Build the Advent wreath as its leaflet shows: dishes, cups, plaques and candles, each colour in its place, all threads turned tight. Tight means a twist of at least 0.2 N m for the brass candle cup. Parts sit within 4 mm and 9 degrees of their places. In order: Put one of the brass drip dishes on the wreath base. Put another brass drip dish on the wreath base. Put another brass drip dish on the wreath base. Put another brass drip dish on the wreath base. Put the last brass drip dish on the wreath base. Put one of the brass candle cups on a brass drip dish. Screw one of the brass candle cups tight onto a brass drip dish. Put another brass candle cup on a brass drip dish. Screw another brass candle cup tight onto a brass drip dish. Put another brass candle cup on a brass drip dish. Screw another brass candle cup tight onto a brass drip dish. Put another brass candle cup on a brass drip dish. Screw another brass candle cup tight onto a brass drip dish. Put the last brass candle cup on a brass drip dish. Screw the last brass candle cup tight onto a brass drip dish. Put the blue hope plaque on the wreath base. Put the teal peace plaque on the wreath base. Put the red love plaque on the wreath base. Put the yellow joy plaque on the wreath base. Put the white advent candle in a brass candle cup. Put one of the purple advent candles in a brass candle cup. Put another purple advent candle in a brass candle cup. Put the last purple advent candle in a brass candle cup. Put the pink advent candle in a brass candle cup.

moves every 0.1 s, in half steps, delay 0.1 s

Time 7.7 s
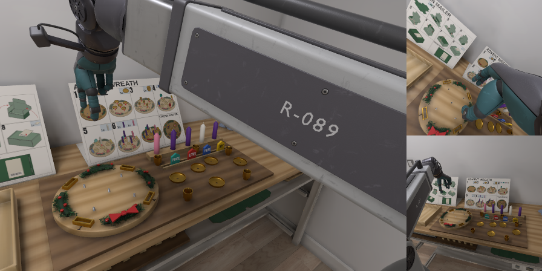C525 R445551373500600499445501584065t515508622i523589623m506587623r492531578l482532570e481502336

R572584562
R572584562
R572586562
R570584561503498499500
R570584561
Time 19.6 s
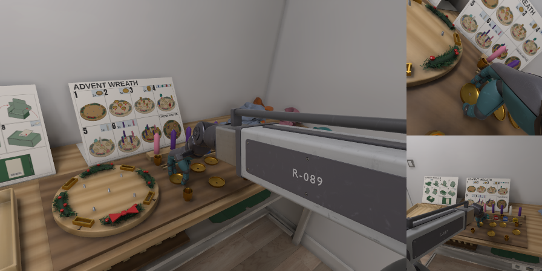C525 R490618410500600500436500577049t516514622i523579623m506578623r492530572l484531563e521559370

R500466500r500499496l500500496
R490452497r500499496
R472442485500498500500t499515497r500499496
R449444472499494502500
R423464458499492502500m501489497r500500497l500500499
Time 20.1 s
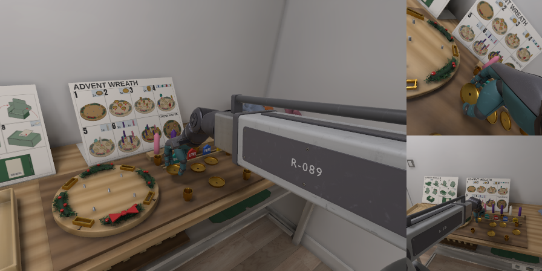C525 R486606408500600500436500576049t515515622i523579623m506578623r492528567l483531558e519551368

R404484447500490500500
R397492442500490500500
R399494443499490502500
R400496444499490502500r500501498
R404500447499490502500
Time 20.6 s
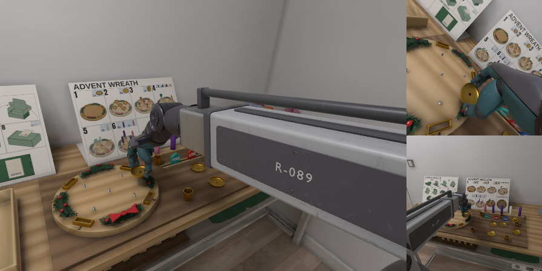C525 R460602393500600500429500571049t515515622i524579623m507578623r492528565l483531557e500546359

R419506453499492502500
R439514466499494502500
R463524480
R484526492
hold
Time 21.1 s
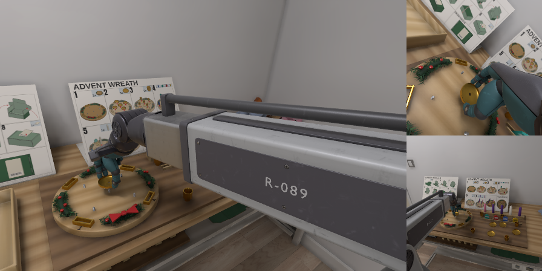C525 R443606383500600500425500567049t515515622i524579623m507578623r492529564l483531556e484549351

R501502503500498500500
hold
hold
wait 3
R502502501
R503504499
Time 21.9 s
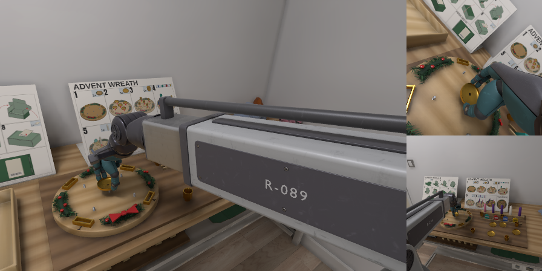C525 R443607383500600500425500566049t515515622i524579623m507578623r492529564l483531556e484550351

R503506499
R502508501
R501510503
R501512503
R502510501
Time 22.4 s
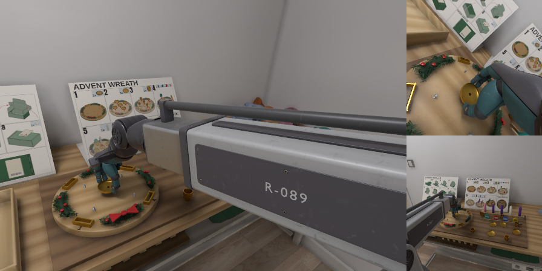C525 R443609383500600500425500566049t515515622i524579623m507578623r492529564l483531556e484552351

R502510501
R501510503t501514498r500500498
R501510503
R501510503
R502510501
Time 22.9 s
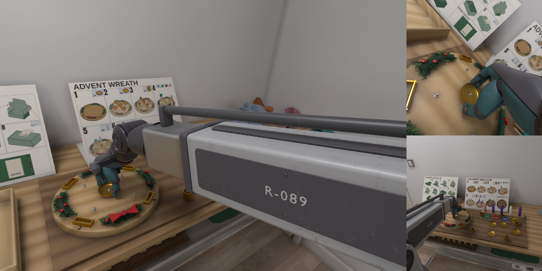C525 R443612383500600500425500566049t515515622i524579623m507578623r492529564l483531556e484554351

R502508501
hold
R501500503
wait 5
Rt500513498m500490498
Rt500505499i500499500m500496499r500500499
Rt500499500i500501500m500501500r500500501
R502498501r499500500
R502490501t500499500i500501500r500500499
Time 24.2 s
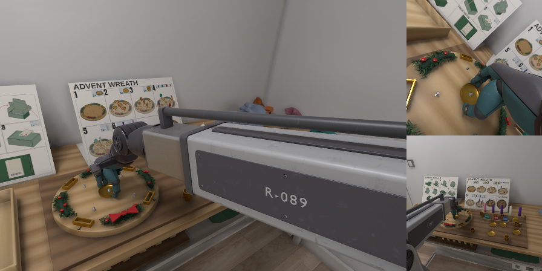C525 R443613383500600500425500566050t516514622i524580623m507579623r492529564l483531556e484555351

R502476501t500499500i500501500m500501500r500500499
R507462504t500497500i500503500m500503500r501500500
R516456508t500496500i500506500m500506500r499501505l500500502
R546462516r499501506l500500508
R578470526l500499509
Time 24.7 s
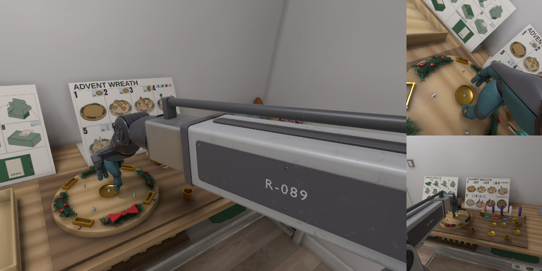C525 R445605383500600500425500566057t515511622i524583623m507583623r493529566l483531557e486549351

R602484536i500500499r500502508l500501509
R615496542500502500500i500499500r500502507
R622500541r500501504l500502505
R621500540r499500502
R618502541l500501502
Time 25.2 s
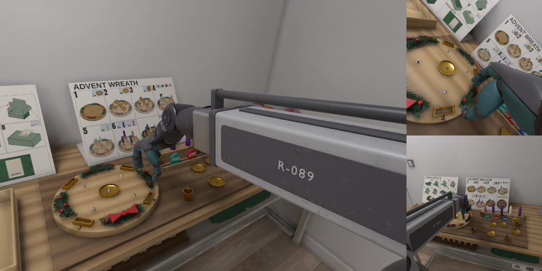C525 R472601392499600500425499566061t515509622i524586623m507586623r492531577l482531568e509546357

R620502542l500501502
R621500543
R621500540
R618504541499502497500l500500501
R613512540
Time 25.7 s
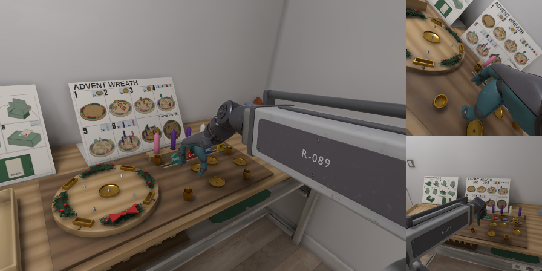C525 R504601402499600500425499566061t515509622i524585623m507586623r491531578l482532570e536545364

R586534531
R556556520
R526558511
R507544504
R499524502
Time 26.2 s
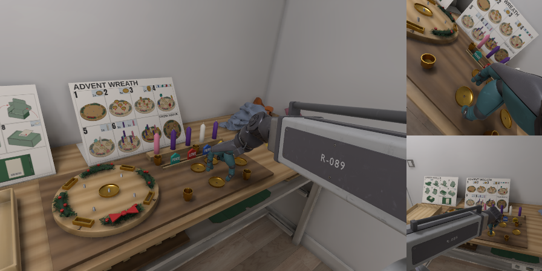C525 R524611409499600500426500567061t515509622i524585623m507586623r491531578l482532570e551553370

hold
hold
hold
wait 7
R497504501
R497508501
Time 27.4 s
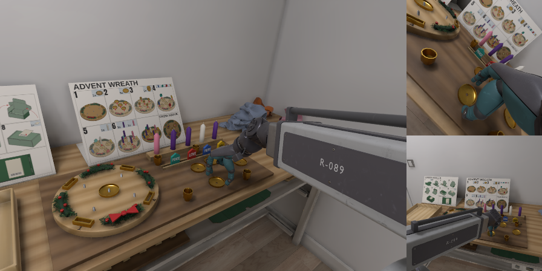C525 R524614409500600500426500567061t515509622i524585623m507586623r491531578l482532570e551556370

R497510501
R497510501
R500512500
R500512500
R499512502
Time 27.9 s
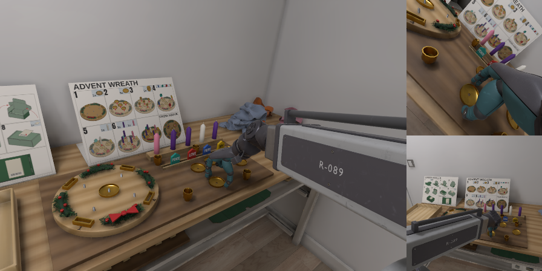C525 R523616408500600500426500567061t515509622i524585623m507586623r491531578l482532570e551558370

R499510502
R501508503
R499500502
R499500502t499500500
hold
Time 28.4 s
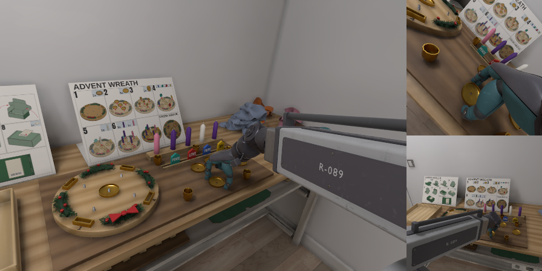C525 R523618408500600500426500567061t516509622i524585623m507586623r491531578l482532570e550559370

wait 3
Ri500502500
Rt500504500i500499500m500496500
Rt500507500i500495500m500493500
Rt500511500i500491500m500490500
Ri500491500m500495500
Rt500497500i500503500m500499500
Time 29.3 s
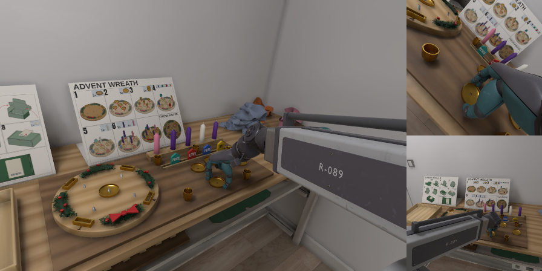C525 R523618409500600500426500567051t515514622i524580623m507580623r491531578l482532570e550559370

Rt500503499i499503500m500496499r500500498l501500500
Rt501510498i499499500m499493498r501499496l501499496
Rt501515498i499495500m499492498l502499496
Rr500499496l502499496
Rt500513498i500495500m500490498r500499496l502500496
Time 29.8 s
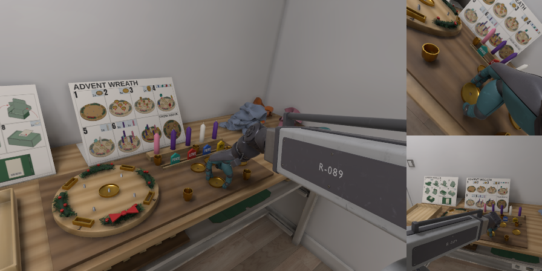C525 R523618409500600500426500567050t516515622i523580623m506580623r492530575l483531566e550559370

Rr500499496l501499496
R499496502r500499496l501499496
R500490500r500499496l501499496
R500474500r500499496
R498456499r500499496
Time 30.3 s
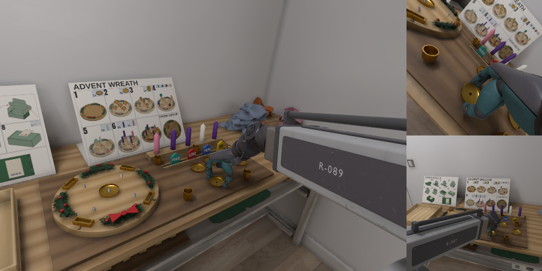C525 R523616408500600500426500567049t516515622i523580623m506580623r492529570l484530560e550558370

R478444489500496500500r500499496l500501499
R448440473500488500500
R418456458500482500500
R396478444500478500500t499513497r500500497l500501499
R387494439499474502500
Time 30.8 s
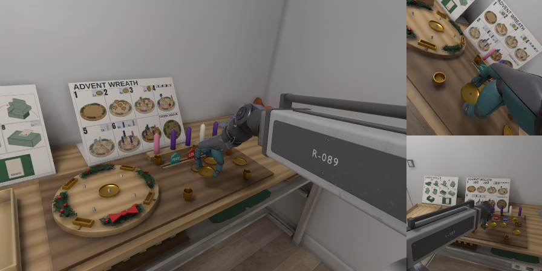C525 R510603401501600500420500560049t516515622i523580623m506580623r492528567l484531558e543547366

R382498436499472502500
R383500439499474502500
R381500438499474502500
R382498436499474502500m501490498r500501498
R382498436499474502500
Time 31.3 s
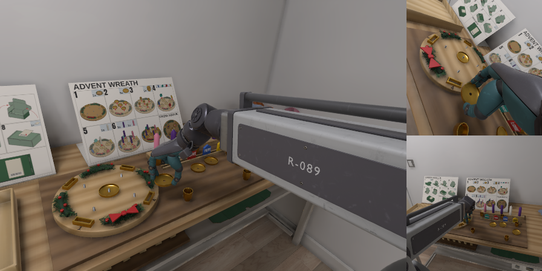C525 R479602384501600501408501538049t515515622i523580623m506580623r492528565l483531556e520546357

R381498438499474502500
R383498439498474503500
R391502441498476503500
R406508450499478502500
R431518463499484502500
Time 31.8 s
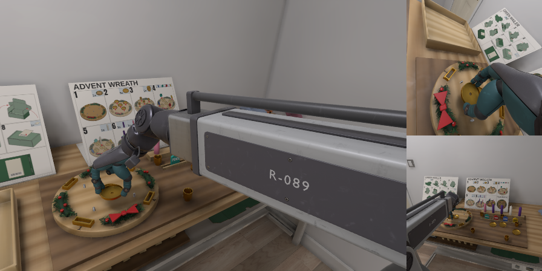C525 R448602367501600501401501516049t515515622i524580623m507580623r492529564l483531556e495546350

R460530481499492502500
R481528493499496502500
hold
Rt501513498
hold
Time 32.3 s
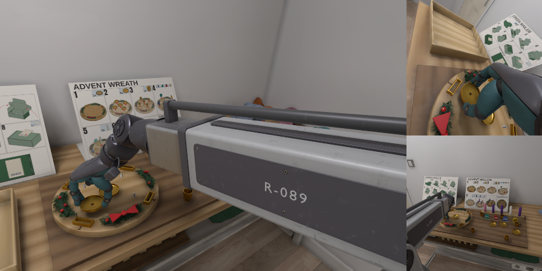C525 R440607363500600500400500510049t515515622i524580623m507580623r492529564l483531556e486551348

hold
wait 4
R503500502
hold
hold
hold
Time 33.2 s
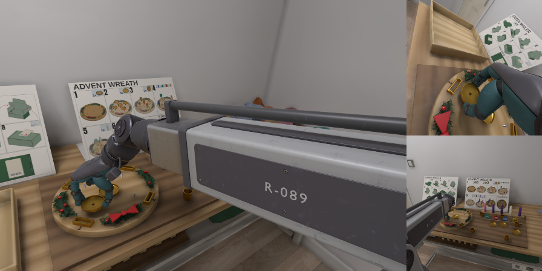C525 R441607363500600500400500510049t515515622i524580623m507580623r492529564l483531556e486551348

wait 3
R501500503
R500504504
R499506506
R500508504
R501508503
R502508501
R501508503
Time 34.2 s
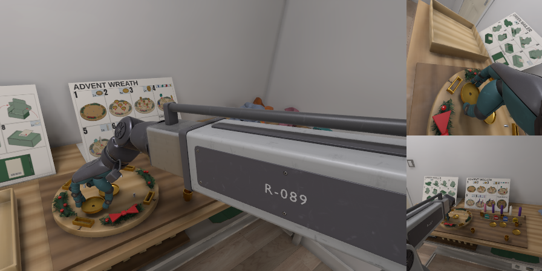C525 R440609364500600500400500510049t515515622i524580623m507580623r492529564l483531556e486552349

R501508503t502513498i499496499m499490498
R501510503
R502510501
R502508501
R502508501
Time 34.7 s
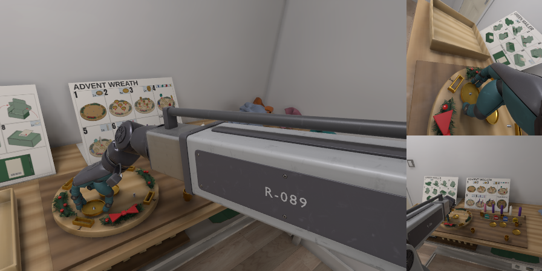C525 R440612364500600500400500510049t517515622i523580623m506579623r492529564l483531556e486554349

R501508503
Rt499514497
R501500503
hold
hold
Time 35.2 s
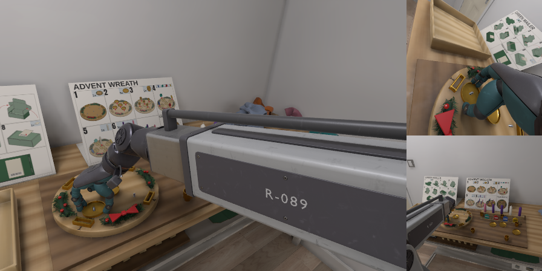C525 R441613364500600500400500510049t516515622i523580623m506579623r492529564l483531556e486555349

hold
Rt499513498
hold
Rt499509499i500497500m501494499
Rt500502500i500499500m500499500r500500499
Rt501500500i500501500m500501500r500500501
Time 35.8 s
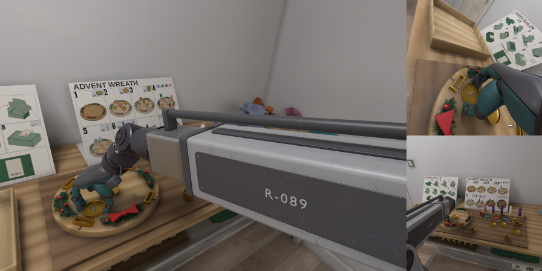C525 R441613364500600500400500510050t516515622i523580623m506580623r492529564l483531556e486555349

Rt500499500r499500500
R500496500i500501500m500501500r500500499
R500486500t500499500i500501500r500500499
R504474505t500496500i500504500m500503500
R512464512499506502500i500505500m500504500r500500503l500500502
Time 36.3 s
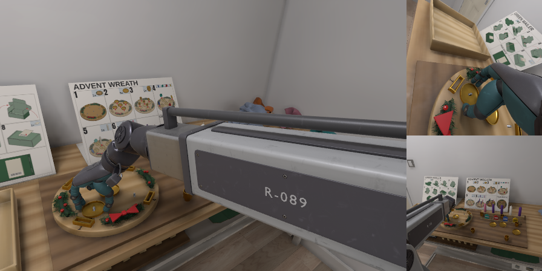C525 R440611364500600500400500510053t516513622i523582623m506582623r492528565l483531556e486554349

R525462524499516502500i500503500r500500505l500499506
R548476548500530500500t499499500r499502509l499500509
R571490571500544500500l499500505
R585496584500552500500r499501503l499501508
R591500590500558500500r500501504l500501506
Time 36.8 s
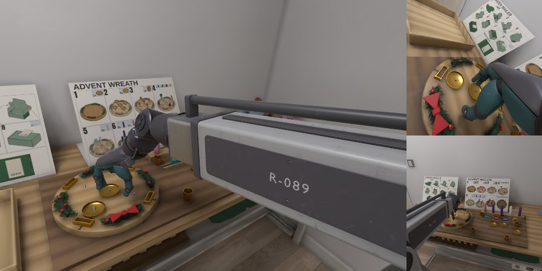C525 R453604376499600500406499535060t515510622i523585623m506585623r491530574l482531564e495548351

R593500594500560500500r500501503l500501502
R594500592501558498500r500501502l500501502
R596502593501558498500l500501502
R595502595501560498500r500500501
R593500594501560498500
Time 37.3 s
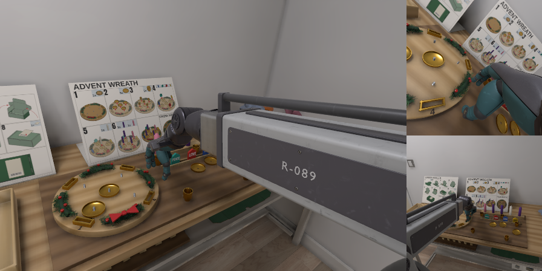C525 R478604400499600499438500578060t515510622i523585623m506585623r491531578l482532569e510548359

R595500595501560498500
R593502594501560498500
R587506588501556498500
R573522572501546498500
R554540554501534498500
